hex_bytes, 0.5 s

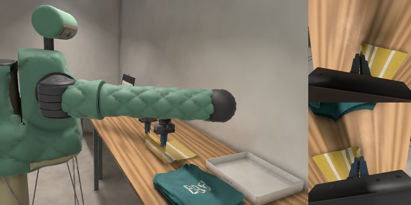R 77 527 1218, 0 100 0, -90 0 -44, 4. L -19 528 1414, 0 100 0, 90 0 44, 4. Base. Camera 644, 1 23 97, 100 -5 0

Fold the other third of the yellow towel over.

8094C073A6AB7F87FEFFF801B34732958800803FFF800800800
